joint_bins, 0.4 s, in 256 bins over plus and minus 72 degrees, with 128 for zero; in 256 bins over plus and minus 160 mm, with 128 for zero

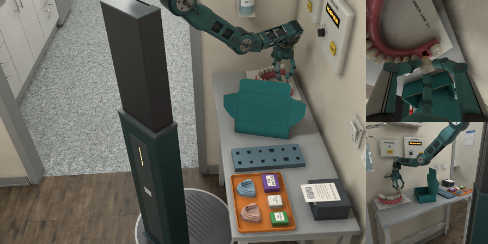R joints 16 40 51 30 -93 93, 567 -111 107, -10 -16 -98, -28 -94 18, 27, tips 0 -22 152, 18 11 152, -19 11 152. Torso joints 818. Base. Camera -745 -1003 1135, 48 61 -63, 74 -67 -7

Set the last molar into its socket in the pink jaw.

128 130 119 128 135 124 20 128 128 128 128 128 128 128 128 128 128 128 128 128
